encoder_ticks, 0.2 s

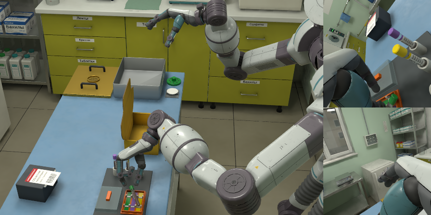R joints 59 34 -16 132 14 -102 89, 691 -232 470, 69 36 -63, 61 -76 23, 119, tips 21 -14 152, 30 130 154, 6 130 155. L joints 74 38 -74 99 19 -97 61, 756 233 73, -4 44 -90, -97 -25 -8, 10, tips 21 -37 153, 23 -80 155, 9 -54 93. Torso joints 533. Base. Camera 511 1496 1247, 8 -83 -55, -100 -10 0
2720,2432,1860,3554,2205,885,3057,119,21,-14,152,30,130,154,6,130,155,2895,2482,1208,3174,2261,942,2738,10,21,-37,153,23,-80,155,9,-54,93,533,0,0,2048

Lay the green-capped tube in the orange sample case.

2720,2432,1861,3554,2205,885,3057,119,21,-14,152,30,130,154,6,130,155,2891,2453,1210,3151,2241,877,2808,11,21,-36,153,23,-80,155,9,-54,93,533,0,0,2048
